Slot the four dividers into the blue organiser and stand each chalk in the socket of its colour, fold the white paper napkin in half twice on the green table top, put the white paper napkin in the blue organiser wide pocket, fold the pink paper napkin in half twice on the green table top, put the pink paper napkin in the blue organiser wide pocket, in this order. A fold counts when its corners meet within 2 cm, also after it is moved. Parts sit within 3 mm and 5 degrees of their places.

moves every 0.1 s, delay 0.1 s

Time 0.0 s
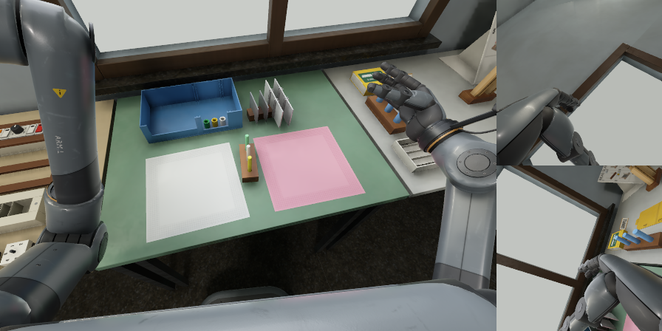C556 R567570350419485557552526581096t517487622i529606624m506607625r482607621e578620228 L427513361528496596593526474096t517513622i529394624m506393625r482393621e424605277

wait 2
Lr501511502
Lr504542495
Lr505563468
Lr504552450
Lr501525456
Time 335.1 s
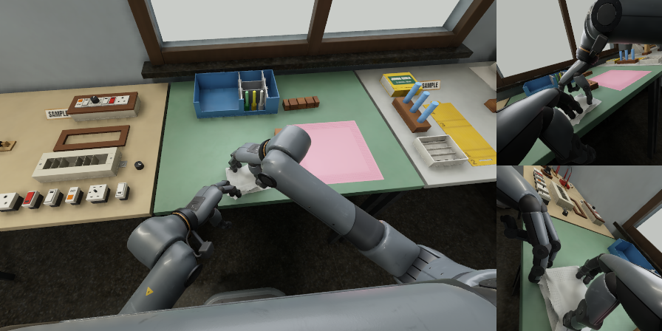C556 R502644341501600500422501563064t517507624i527587624m506587624r487540567e584615267 L491638310547587516482527405064t517493624i527414625m506413625r487460567e424613201

hold
hold
R501501499502500503500 L497499498
R501500498504500505500 L495497496
R502499498507500508500t500500499 L494496494
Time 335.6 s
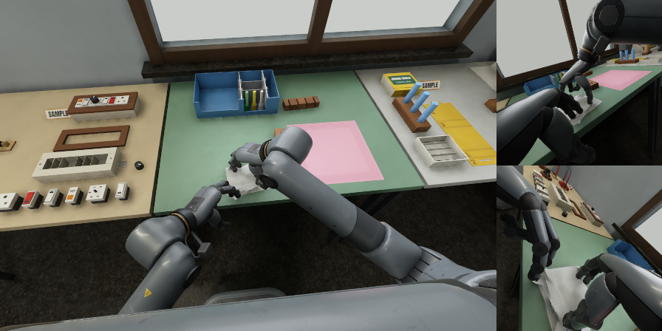C556 R502643340499600502422498563064t517506624i527587624m506587624r487540567e585615266 L490637309547587516482527405064t517493624i527414625m506413625r487460567e424613200

R503498497509500512500 L494497495
R503497497510500513500 L496498497
R503497497511500513500
R503498498510500512500
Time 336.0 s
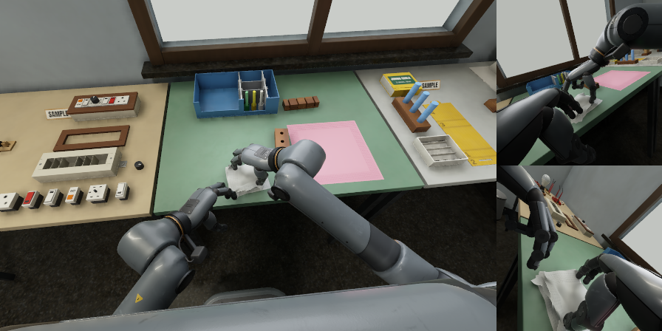C556 R502641340483598514424478561065t516506623i527587624m506587624r487540567e589616257 L488636308547587516482527405064t517493624i527414625m506413625r487460567e421611198

R503499498508500510500t501501501
hold
hold
hold
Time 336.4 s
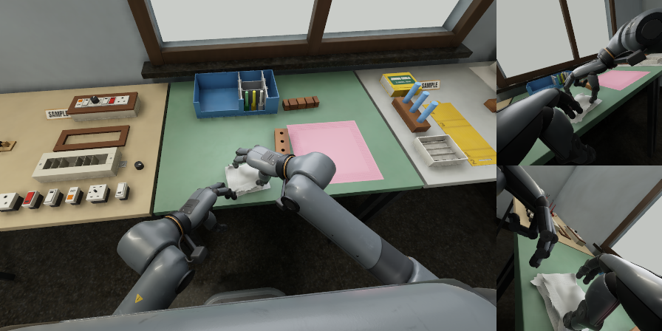C556 R503640340473594522427465558064t517506623i527587624m506587624r487540567e592615249 L488636308547587516482527405064t517493624i527414625m506413625r487460567e421611198

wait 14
Rt500501501
hold
hold
hold
hold
hold
Rt500500499
hold
hold
hold
hold
L507505504
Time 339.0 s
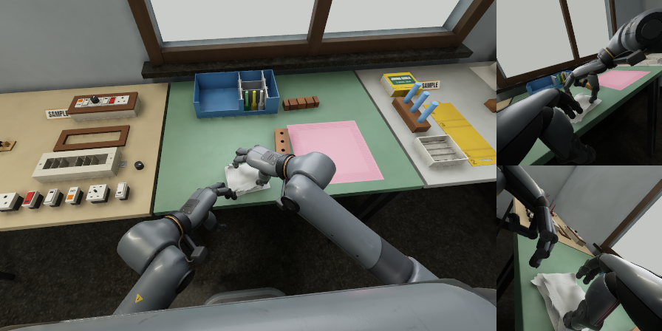C556 R503640340473594522427465558064t517507623i527587624m506587624r487540567e592615249 L488636308547587516482527405064t517493624i527414625m506413625r487460567e421611198

L513509507
L512512509
L508513509
L503511506
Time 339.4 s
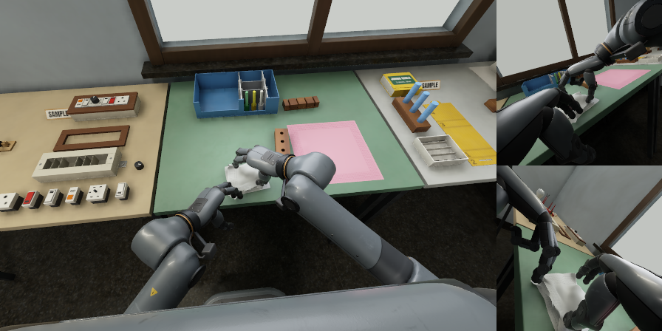C556 R503640340473594522427465558064t517507623i527587624m506587624r487540567e592615249 L492640310547587516482527405064t517493624i527414625m506413625r487460567e425614200

Rt500499500 L500508503
Rt500499501 L500506501
L500506500
R500502500t501499501 L500504500
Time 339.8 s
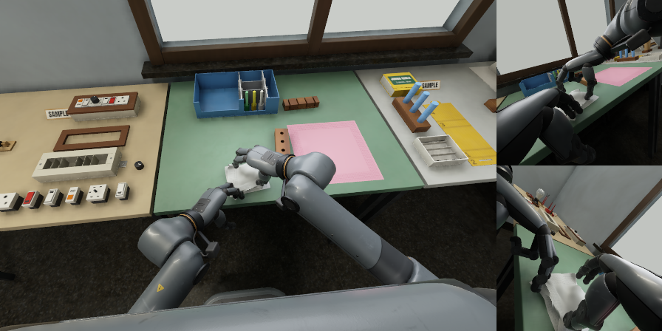C556 R503640340473594522427465558064t517507624i527587624m506587624r487540567e592615249 L493643311547587516482527405064t517493624i527414625m506413625r487460567e426615202

L499504500
L496503500499500500500m500501500
L494503500
L493503500
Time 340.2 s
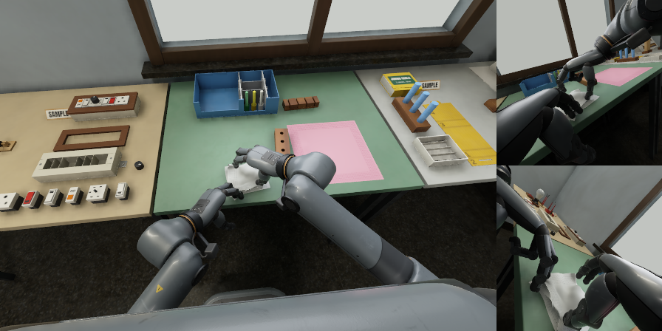C556 R503640340473594523427465558063t517508624i527587624m506587624r487540567e592615249 L492644311548586516482528406064t517493624i527414625m506412625r487460567e425614201

R499502500t500498499 L492503499m500502500
L492503499
L492503499m500503500
Rt500498500 L492503498
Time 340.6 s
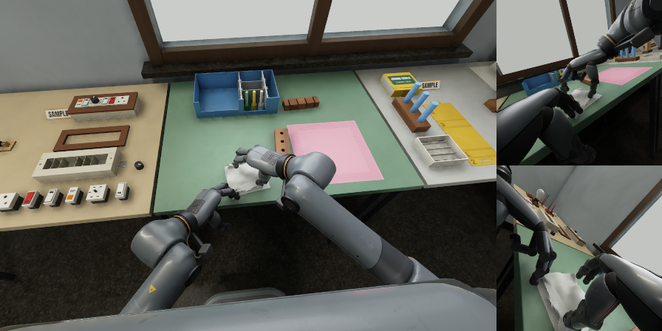C556 R503640340473594523427465558064t517507623i527587624m506587624r487540567e592615249 L489644311548586516482528406065t517493624i527414625m506411624r487460567e423613201

Rt500498500 L493503498m500504500
R499503500
hold
R500504500500500501500t500498500 Lm500505500
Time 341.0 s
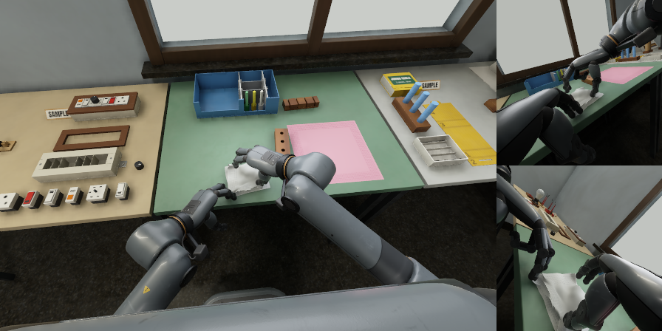C556 R503640340473594523427465558064t517507623i527587624m506587624r487540567e592615249 L487644311548586516482528406064t517493624i527414625m506411624r487460567e421612200

hold
hold
L499503500m500505500
hold
Lm500506500
L499503499
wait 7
Rt501497501
hold
hold
hold
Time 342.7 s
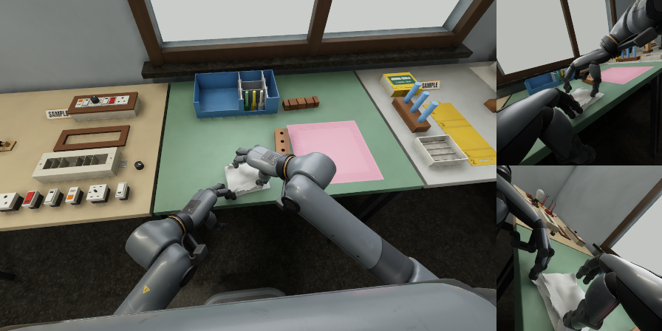C556 R503640340473594523427465558064t517507624i527587624m506587624r487540567e592615249 L487644311548586517482528406064t517493624i527414625m506413625r487460567e421612200

hold
R499504500 L499501499
R499502500 L499498499
R499500500t500496499 L500488500
R500496500e497501497 L499478502500502501500m500501500
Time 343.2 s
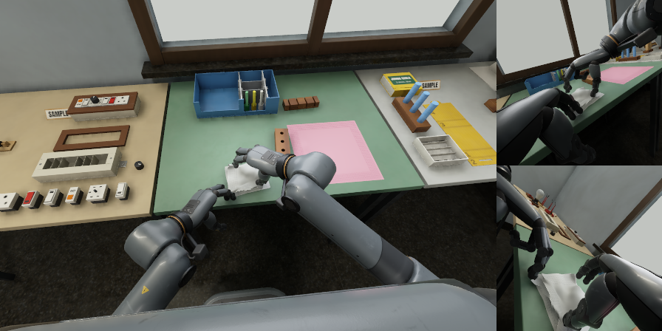C556 R503640340473594522427465558064t517507624i527587624m506587624r487540567e592615249 L487643310547587516482527405062t517493624i527414625m506417625r487460567e421612200

R501486499500499500500e500499502 L495474508503508503500m500497500
R503478499499498498500t500500499 L490476515506515505500m500496500
R510482499497493492500t500502500 L487485520508520507500m500496500
R518490498494487486500t500503500 L487494522509522508500
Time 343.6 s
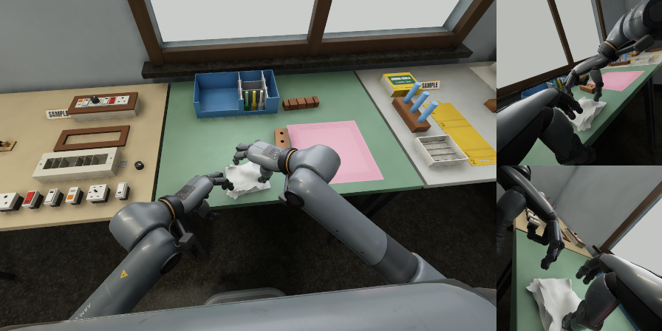C556 R504634339475594521425467557067t517504623i527587624m506587624r487540567e592615251 L484633315545588514466531411063t517493624i527414625m506414625r487460567e410610209

R522497497492484483500 L487500522509522508500
R524501496492483482500 L487500521509522508500
R523503495492483483500 L486500520509521507500
R521503495492484484500 L486500519508520507500
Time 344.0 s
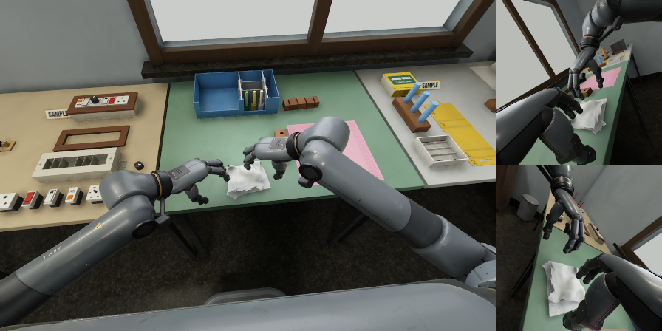C556 R514633337496600507408493539065t517506623i527587624m506587624r487540567e602604265 L479633323538592512436535432064t517493624i527414625m506413625r487460567e389596230

R519503496493486485500 L488501517507518506500e484465536
R516503497494489487500 L490500514506515505500e492476527
R513502497495491490500 L493500510505512504500
R509501497496493493500 L495500507504509503500
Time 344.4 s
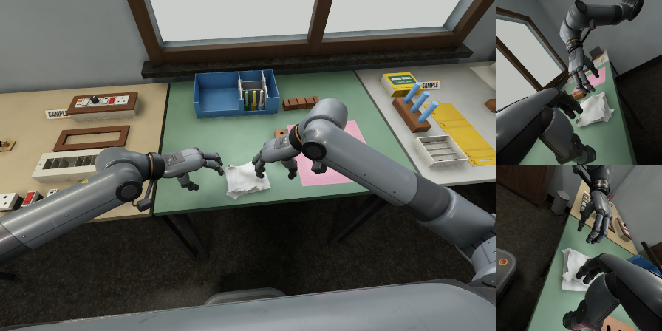C556 R523634335516599498403516521065t517506623i527587624m506587624r487540567e605596275 L473633330532594513418535455064t517493624i527414625m506413625r487460567e381581246

R505501498498496496500 L498500504502505502500
hold
L500500500
hold
R498500500500501501500 L500500499499499500500
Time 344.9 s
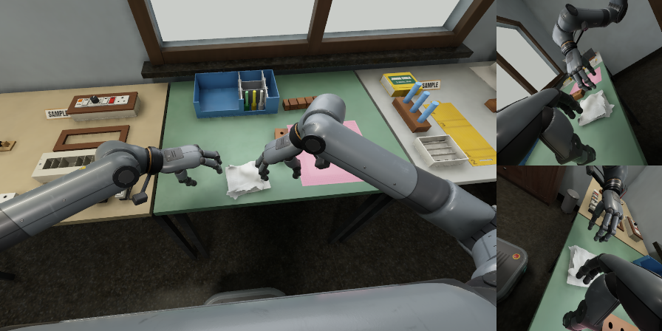C556 R525634335521598497403521516065t517506623i527587624m506587624r487540567e605594278 L472634331531594514415534461064t517493624i527414625m506413625r487460567e381579250

R491499501502505505500 L503501494497494498500
R482497502504509511500 L507502489495488495500
R475496501506513516500 L511501483493483493500
R470495501507515518500 L514500480491479492500
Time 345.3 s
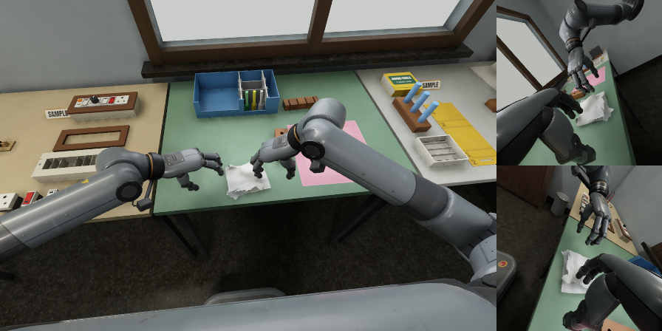C556 R519633335510600499404510525065t517506623i527587624m506587624r487540567e605596275 L474634328534593512422535449064t517493624i527414625m506413625r487460567e381581246

R468495502508516520500e486527470 L515501479491477492500
R468496502508517520500 L513502480491477492500
R471499501509518518500 L513502480491476491500
R476502499509517516500 L513502480491477492500
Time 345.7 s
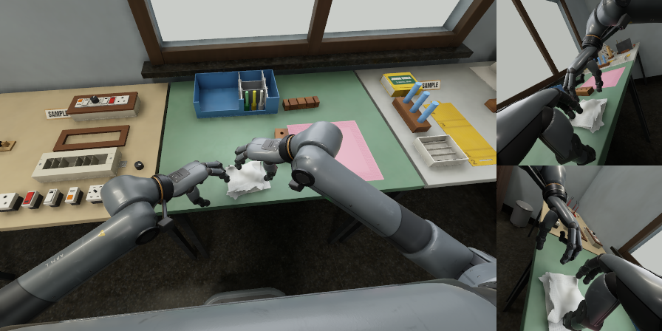C556 R505632337483598511414480547065t517506623i527587624m506587624r487540567e599607264 L481634320541590512448534422064t517493624i527414625m506413625r487460567e390597229

R482505496508515513500 L514503480491478492500
R488509495507514510500 L516504482492480493500
R492513496505510506500 L520510488494486496500
R494515497503506503500 L523515494497493498500
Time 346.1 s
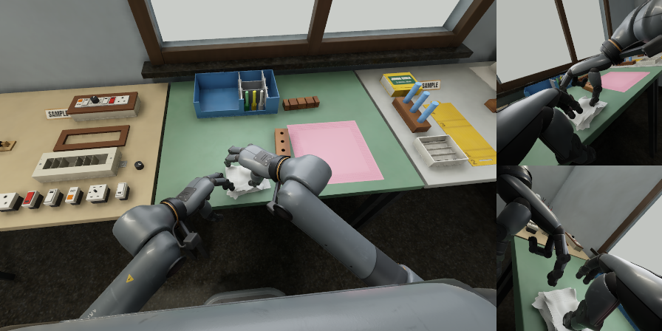C556 R497635335470592526431460560065t517506623i527587624m506587624r487540567e588617246 L487635313547587515479528406064t517493624i527414625m506413625r487460567e412611208

R497514499 L519517499
R499510500 L513516501
R500506500 L506512501
R500505500 L502508501
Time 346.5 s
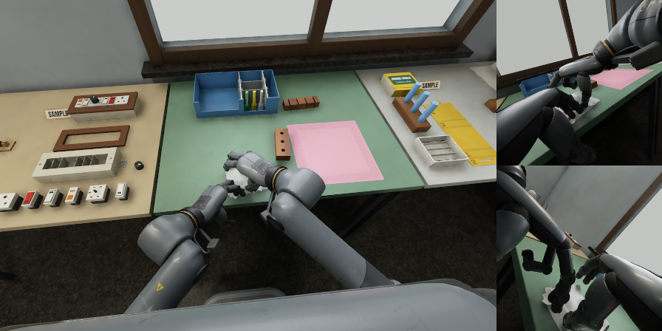C556 R496639335470591529434458562064t517506623i527587624m506587624r487540567e584619240 L494642312548587515483526405064t517493624i527414625m506413625r487460567e424615204

R500504500 L500507501
R500504500500500500500 L500505501
L498503500
Rt500499501 L496503499
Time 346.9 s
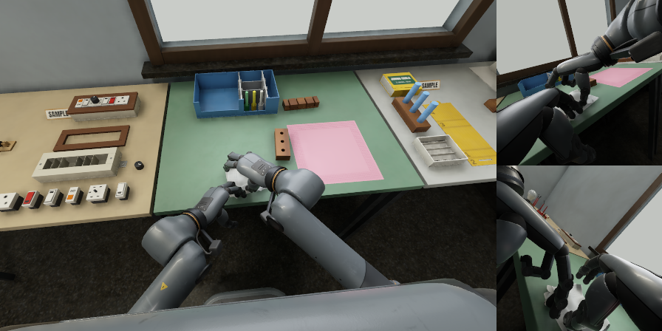C556 R496640335470591529433458562063t517508623i527587624m506587624r487540567e584619240 L494644312548586516483527405064t517493624i527414625m506413624r487460567e424615204

Rt500498501 L495502499
L494502499
Rt500497500 L495502500m500502500
L496501500
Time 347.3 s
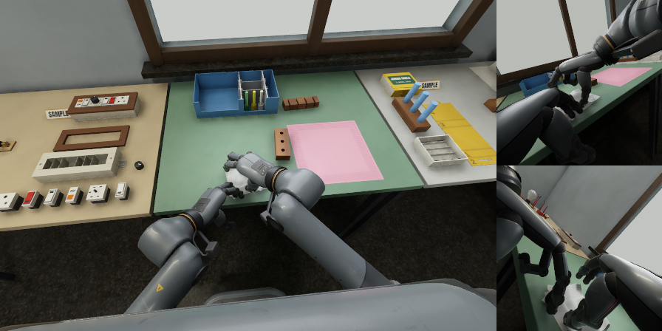C556 R496640335470591529433458562063t517508624i527587624m506587624r487540567e584619240 L492644312548586516482527405064t517493624i527414625m506411624r487460567e423614203

L497498499
Rt501496500 L497495499
R500504501 L495491500
L491490500
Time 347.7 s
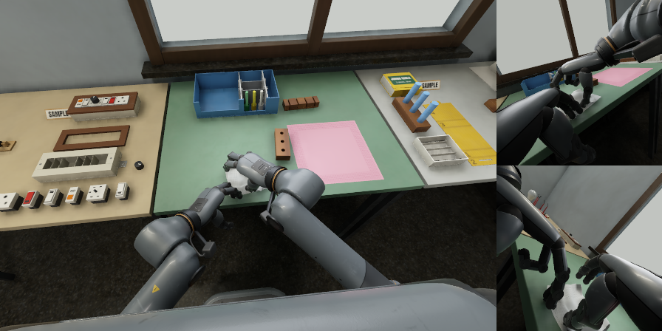C556 R496640335470591529433458562063t517507624i527587624m506587624r487540567e584619240 L491642311548587516482527405064t517493624i527414625m506413624r487460567e422614203

L487494502
L485501504
L490502504
hold
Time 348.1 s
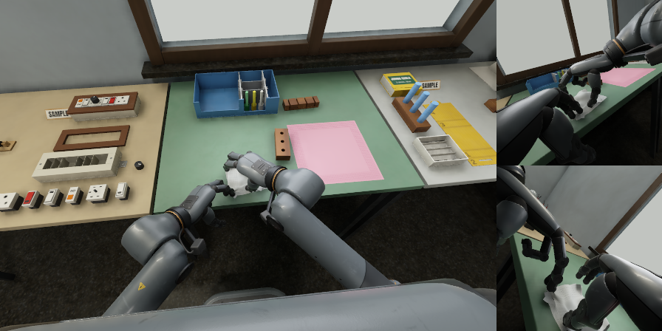C556 R496640335470591529433458562064t517507624i527587624m506587624r487540567e584619240 L486641312548587515482527405063t517493624i527414625m506413624r487460567e417612203

Rt500496499
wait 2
R500502500t500496500
R500500500
R500498500
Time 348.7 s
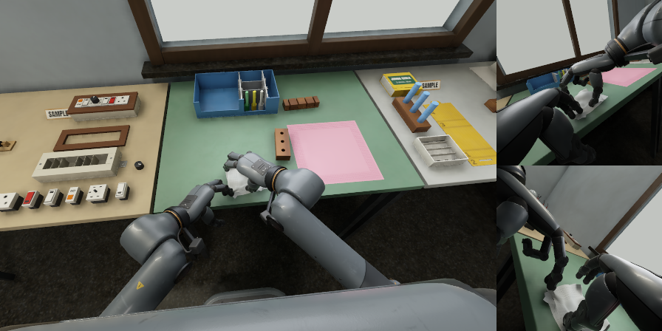C556 R496640335470591529433458562064t517506623i527587624m506587624r487540567e584619240 L486641312548587515482527405063t517493624i527414625m506413624r487460567e416612203

R500494500
R500487501498499499500
R499481502495496496500t500502500
R497484504490492491500
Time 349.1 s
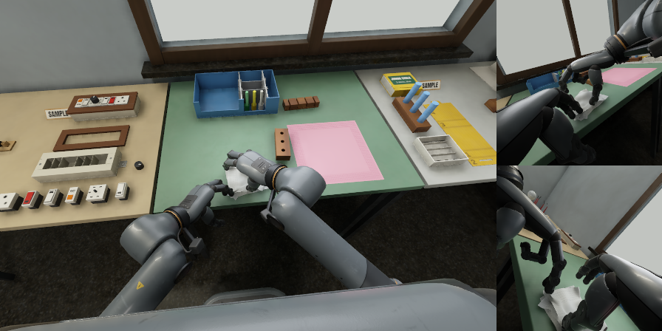C556 R496637335470591528433459562067t517503623i527587624m506587624r487540567e584619242 L486641312548587515482527405063t517493624i527414625m506413624r487460567e416612203

R496492505486488486500t500503500
R495497505484486484500e498488561
R495499504483486484500 L501500499
R495500504483487484500 L506496496
